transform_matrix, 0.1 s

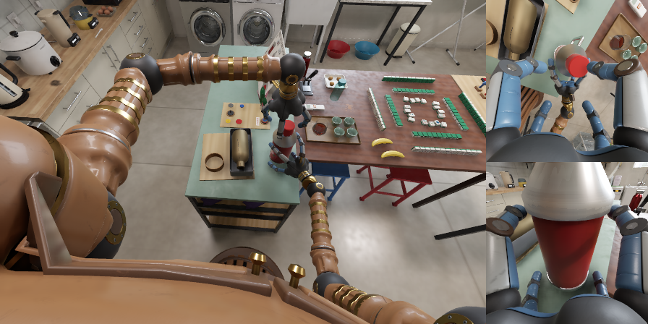R 736 -18 91, 74 65 -16, 38 -61 -70, 193, tips 0 -106 179, 106 0 179, 0 106 179, -106 0 179. L 697 13 350, 21 -8 -98, 98 -3 21, 109, tips 0 64 179, 64 0 179, 0 -64 179, -65 0 178. Base. Head 16 59. Camera 103 20 982, 48 14 -86, 28 -96 0
right matrix: 0.549 0.383 0.743 0.736 -0.457 -0.607 0.650 -0.018 0.700 -0.697 -0.158 0.091; gripper: 0.193; thumb: 0.000 -0.106 0.179; index: 0.106 0.000 0.179; middle: 0.000 0.106 0.179; ring: -0.106 0.000 0.179
left matrix: 0.048 0.978 0.205 0.697 0.996 -0.033 -0.078 0.013 -0.070 0.208 -0.976 0.350; gripper: 0.109; thumb: 0.000 0.064 0.179; index: 0.064 0.000 0.179; middle: 0.000 -0.064 0.179; ring: -0.065 0.000 0.178
base: 0.000 0.000 0.000
head: 0.287 1.036

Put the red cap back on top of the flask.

right matrix: 0.548 0.384 0.743 0.710 -0.459 -0.605 0.650 -0.041 0.700 -0.697 -0.155 0.097; gripper: 0.192; index: 0.106 0.000 0.178
left matrix: 0.052 0.970 0.238 0.685 0.995 -0.030 -0.093 0.018 -0.083 0.242 -0.967 0.356; gripper: 0.110; index: 0.065 0.000 0.179
